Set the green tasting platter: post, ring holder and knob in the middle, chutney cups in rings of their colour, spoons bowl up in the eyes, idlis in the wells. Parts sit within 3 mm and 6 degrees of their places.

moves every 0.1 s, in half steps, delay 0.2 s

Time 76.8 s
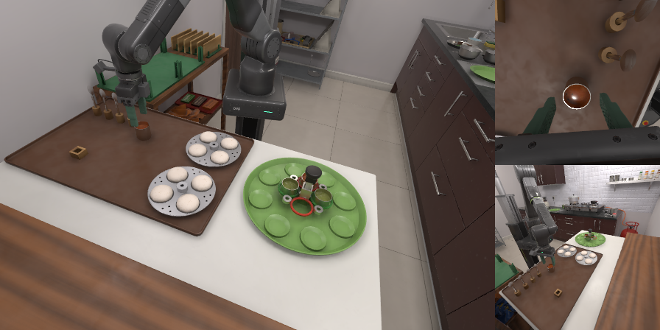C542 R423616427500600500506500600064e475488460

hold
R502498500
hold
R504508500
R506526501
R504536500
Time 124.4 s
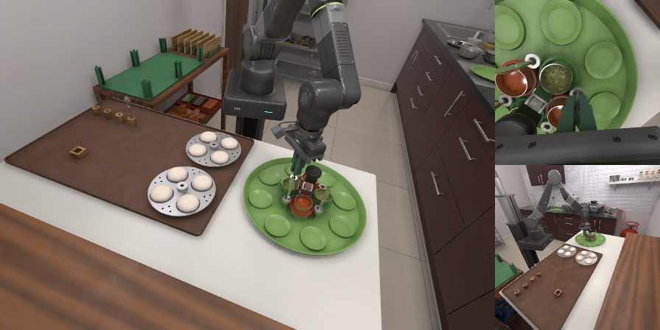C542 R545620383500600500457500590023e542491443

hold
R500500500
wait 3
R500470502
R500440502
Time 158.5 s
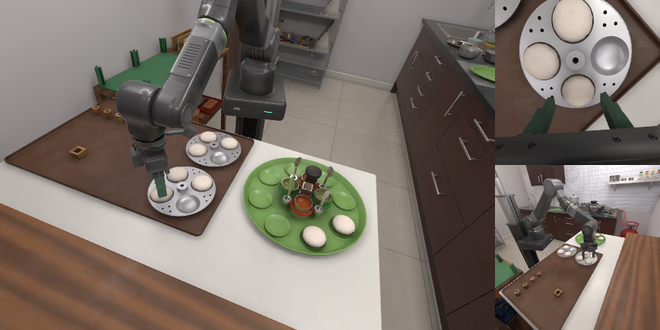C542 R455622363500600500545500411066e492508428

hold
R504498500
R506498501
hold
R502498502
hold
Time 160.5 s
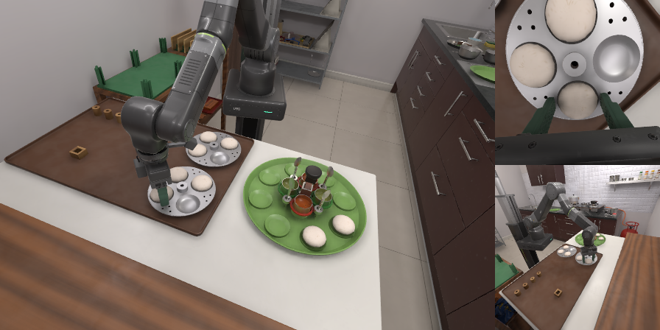C542 R455630363500600500545500411055e492512425

hold
hold
hold
R502478502
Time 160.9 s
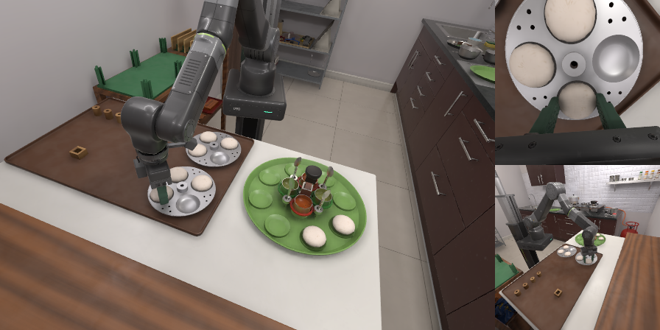C542 R455631363500600500545500411053e492512424

R506456503500502502500
R521440508500514502500
R543442516500528500500
R564458524500536500500
R580476527500538500500
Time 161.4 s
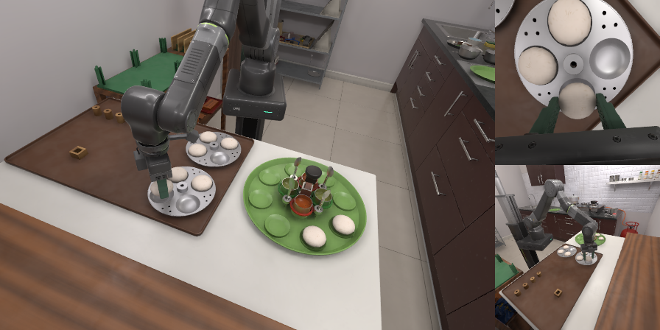C542 R458621364500600500538500408053e495505429

R588492530500538500500
R588502532500536500500
R588508532500536498500
R588510530500538498500
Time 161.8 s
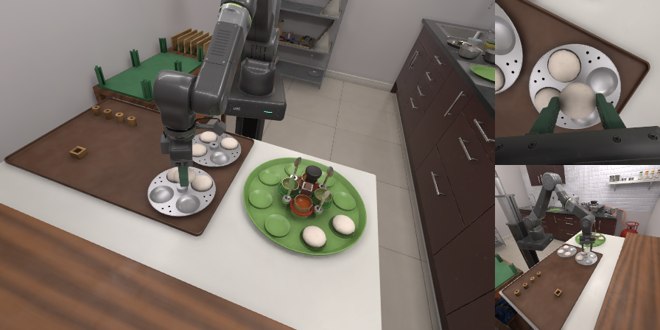C542 R475618370499600500511500401053e505497434

R588512530500538500500
R588512532500536500500
R588512532500536500500
R586510530500538500500
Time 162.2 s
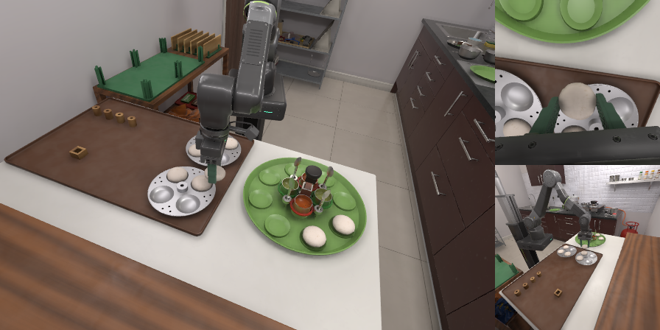C542 R493620377500600500483500401053e515493437

R586512530500538498500
R586512532500538498500
R586512532500538500500
R584512529500536500500
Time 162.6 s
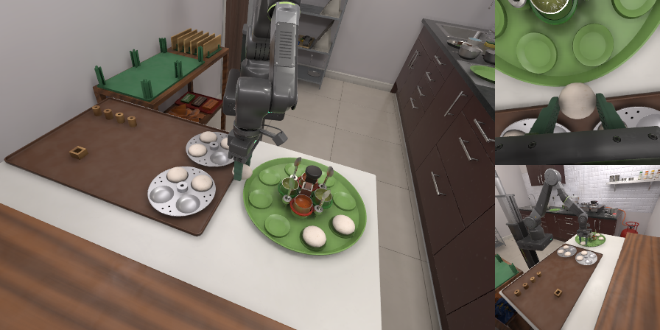C542 R512623383500600500457500410053e526491439

R566518524500528498500
R545522518500520498500
R523528508
R508528505
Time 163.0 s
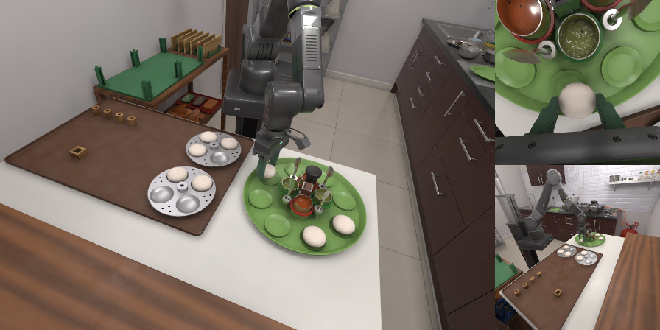C542 R528627389500600500437500423053e534492440

R500518502
hold
hold
hold
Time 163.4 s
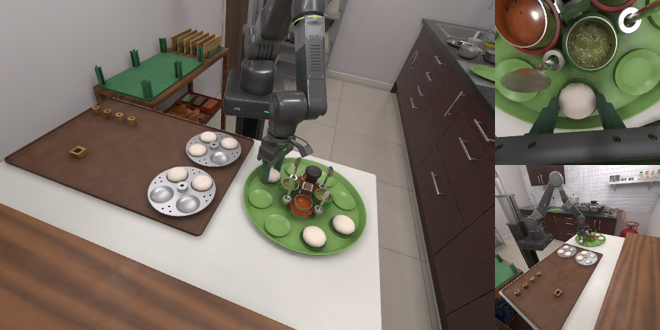C542 R530631389500600500435500424053e535494438

hold
R496500500
hold
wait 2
R500500502500502500513
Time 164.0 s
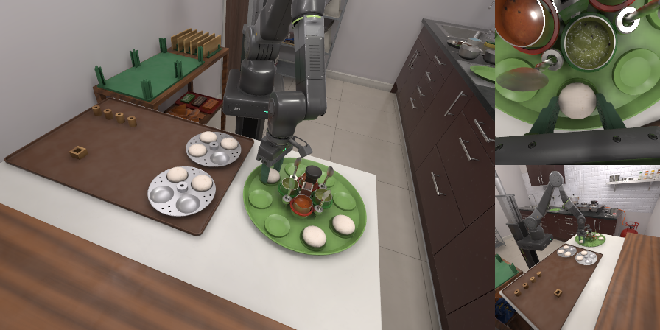C542 R529631389500600500435501424053e535494438

hold
hold
hold
hold
hold
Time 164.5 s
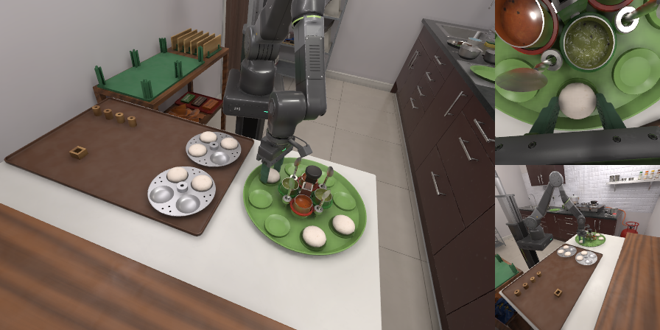C542 R529632389500600500434501425066e535494438

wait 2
R498478502
R496456504
R481440516500506500500
R463440533500512500500
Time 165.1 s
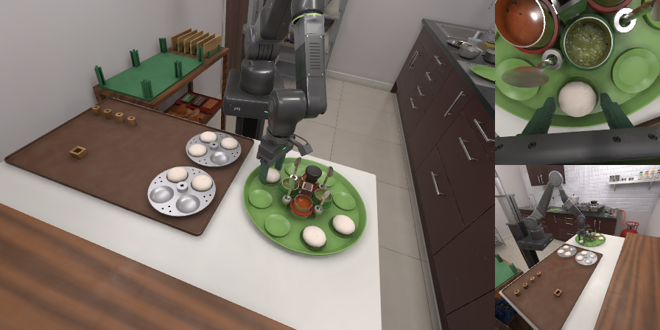C542 R529627389500600500434501425066e534492441

R440456549500516500500
R422476561500516500500
R416492567500518500500
R414502569500518502500
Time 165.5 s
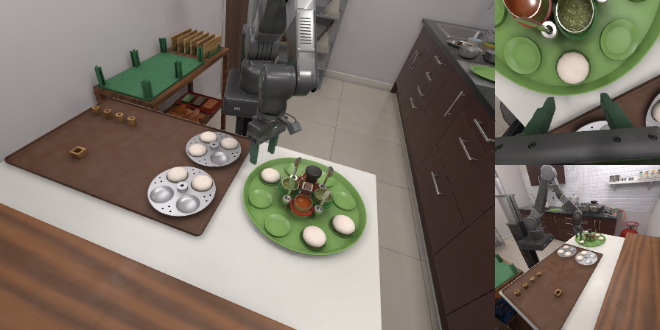C542 R517618399501600500427501432066e526483451

R414506569500518502500
R416508569500518500500
R416510571500518500500
R416512569502518502500
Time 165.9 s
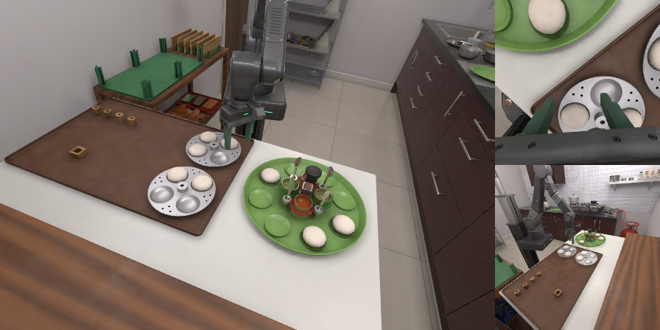C542 R498619413501600500418500443066e516480455

R424510562502516502500
R435508553500514502500
R453506538500510502500
R470504525
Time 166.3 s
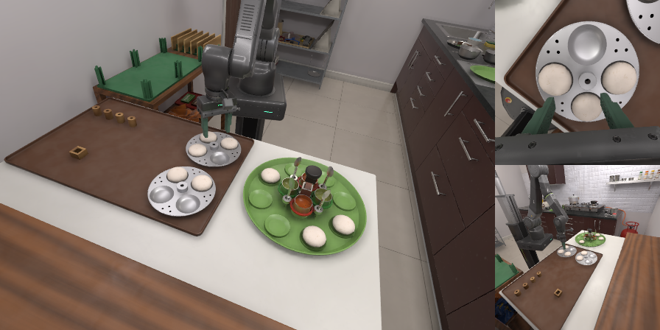C542 R482621426500600500412500453066e506479458

R487502513500502500500
hold
hold
hold
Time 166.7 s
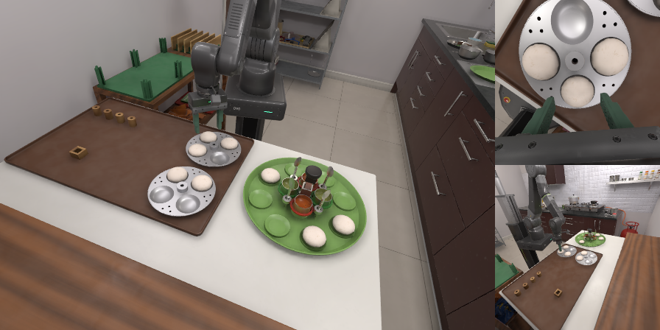C542 R478622429501600500410501455066e504480458

hold
hold
R502498500
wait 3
R500518502
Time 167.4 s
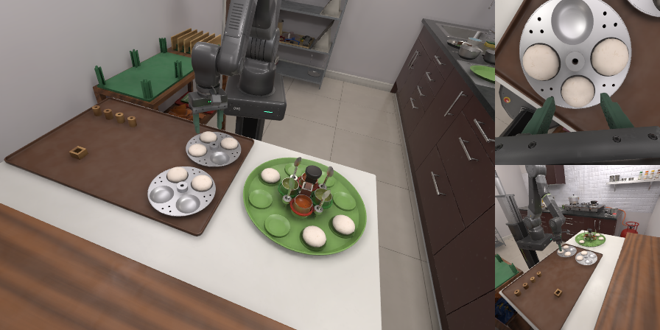C542 R478622429500600500411500455066e504480459

R500538502
R500540502
R500528502
R500516502
R502508502
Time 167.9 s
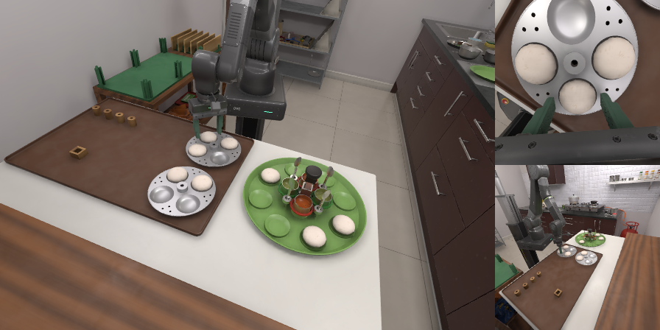C542 R478629429500600500411500455066e501484451

R502502500
hold
hold
R500500502500500500485
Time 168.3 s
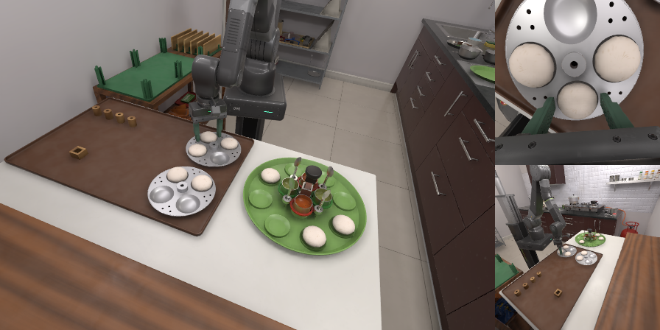C542 R478631429500600500411500455066e501485450

hold
hold
hold
hold
hold
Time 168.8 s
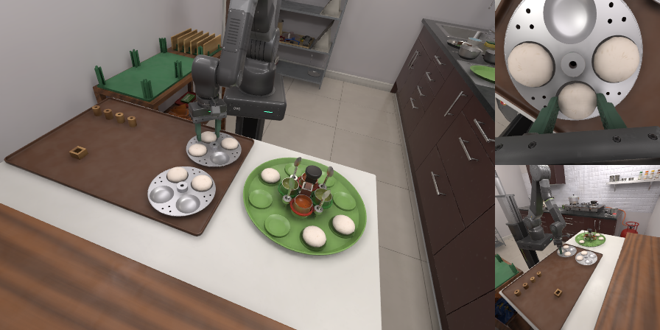C542 R478631429500600500411500455053e501485450

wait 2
R502478502
R504456498500498500500
R514442483500486500500
R525444466500472500500
R537458447500464500500
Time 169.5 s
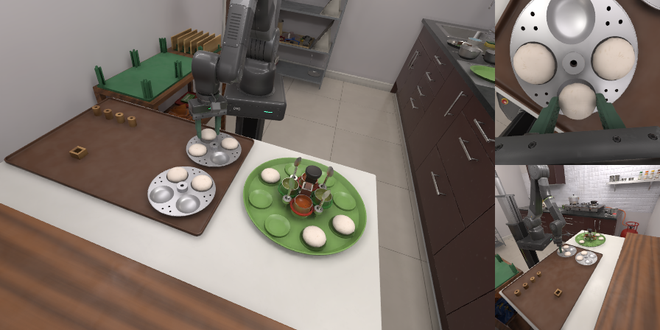C542 R478625428500600500411500454053e504480457

R546478436500464500500
R550494430500464500500
R550504428500462500500
R550508428500462500500
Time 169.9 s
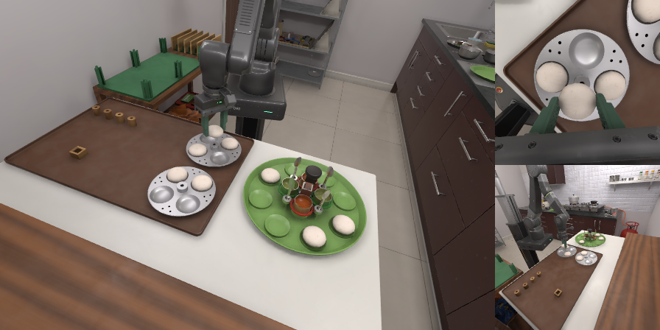C542 R487617417500600500426500433053e511480457

R550510430498462500500
R548512430498462500500
R548512430500464498500
R550512430500464498500
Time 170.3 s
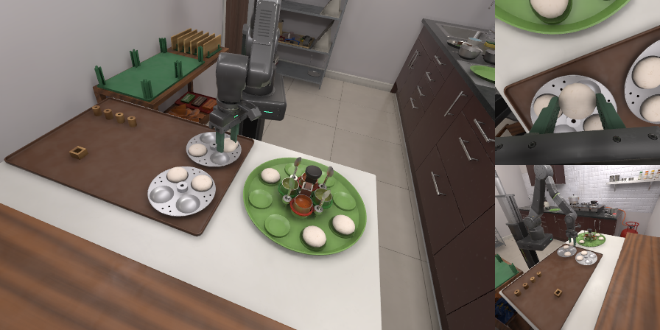C542 R498619401499600500448500414053e517485448

R550512430498462500500
R548512432498462500500
R548512430500464500500
R548512430500464500500
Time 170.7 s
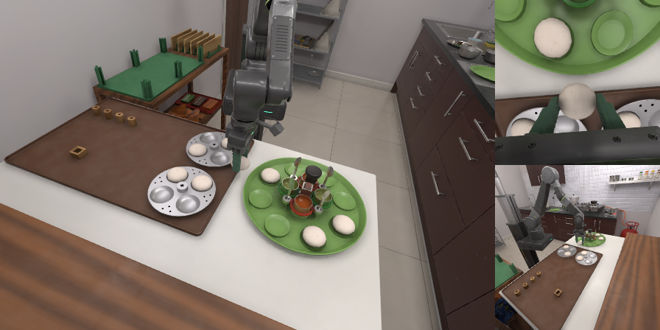C542 R508622386500600500474500403053e523491439

R548514434498464498500
R539518447498470498500
R527524462500480500500
R514526481500490500500
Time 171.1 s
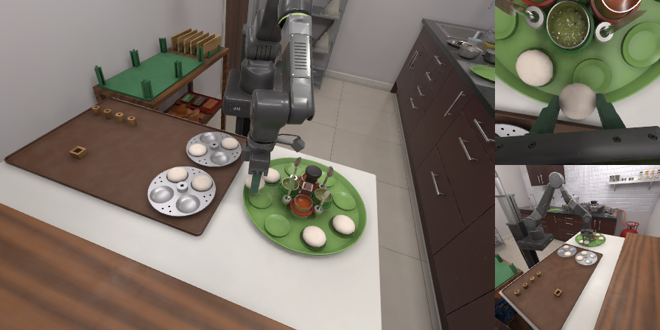C542 R519626370500600500502500400053e528499432

R505526494
R498516502498500500500
hold
hold
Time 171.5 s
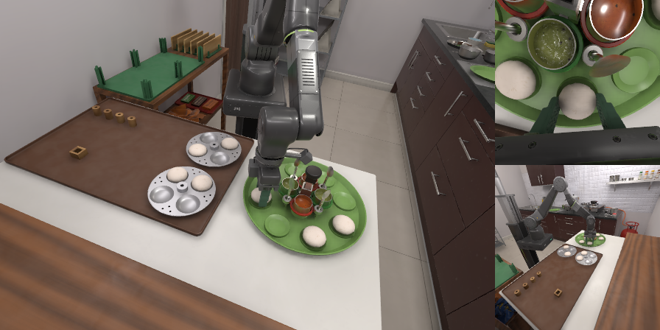C542 R521631367500600501507501400053e530503428

hold
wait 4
R498498502500500500513
hold
hold
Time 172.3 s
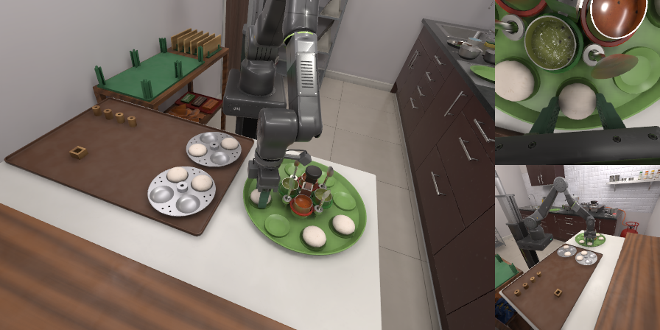C542 R521632367500600500507500400053e530503428

hold
hold
R500500502
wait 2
R500498502
hold
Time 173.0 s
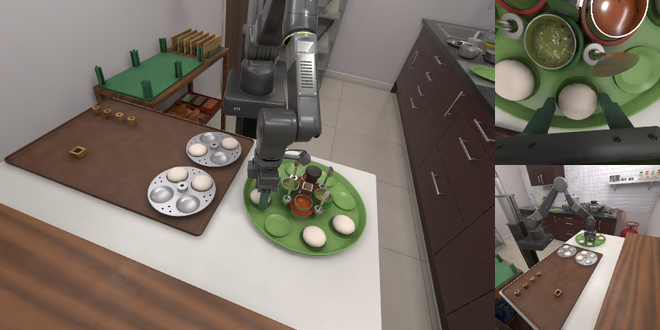C542 R521632367500600500507500400066e530503428

hold
R500478502
R496456504500498500500
R477442506500490500500
R453442510500484500500
R424458515500478500500
R402480522500474500500
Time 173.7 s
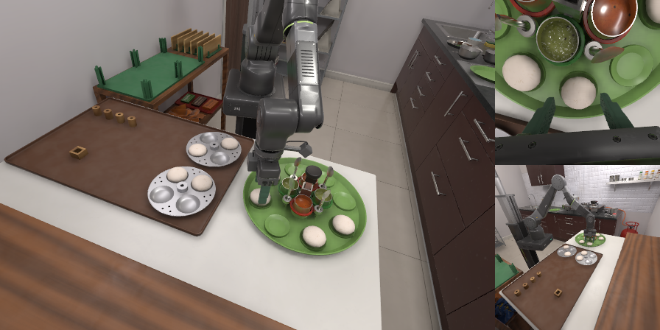C542 R518623368500600500512500401066e526497433

R392498523500472500500
R394508523500474500500
R404514524500476500500
R416514521500480500500
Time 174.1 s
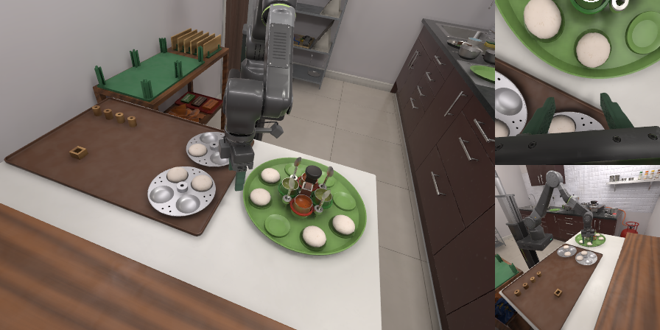C542 R497619372500600500531500405066e514495435

R438510515500484502500
R461506509500490502500
R482502504
hold
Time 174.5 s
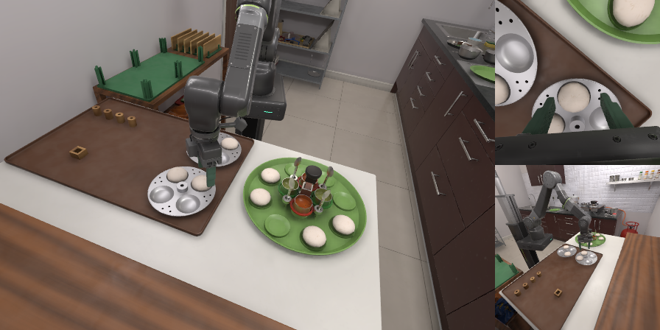C542 R481622375500600500544500410066e507497434

hold
R502498502
hold
hold
hold
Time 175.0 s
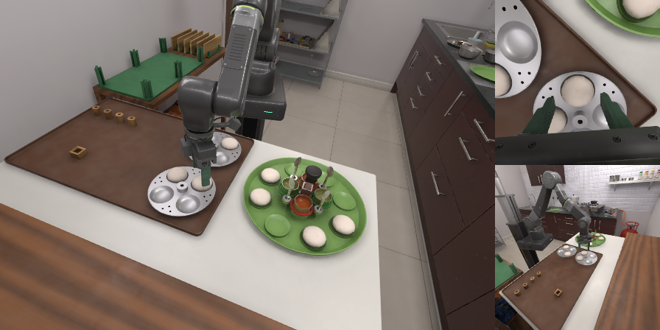C542 R479622375500600500544500410066e506497434

R502498502
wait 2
R502518500
R504536500
R502540500
R502528502
R500516502
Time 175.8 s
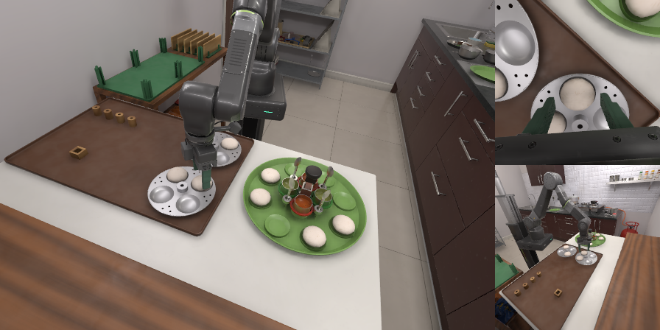C542 R480627375500600500544500410066e506500431

R502506502
hold
hold
R500498502500498500486
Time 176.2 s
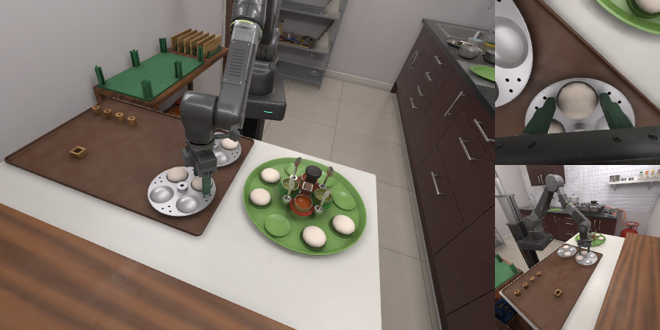C542 R480631375500600500544500410066e506501430

hold
hold
hold
hold
